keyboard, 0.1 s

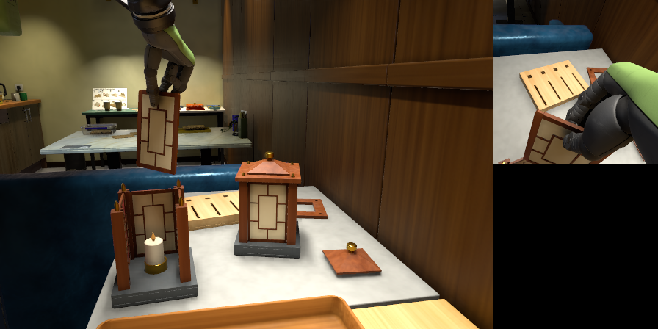R -162 39 648, -28 96 8, 52 8 85, 0, tips 15 38 124, 23 53 125, 6 53 125, -10 43 56. Base. Camera 402, 0 25 97, 100 0 0

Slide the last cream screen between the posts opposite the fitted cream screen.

> a1 r2 s7 q4
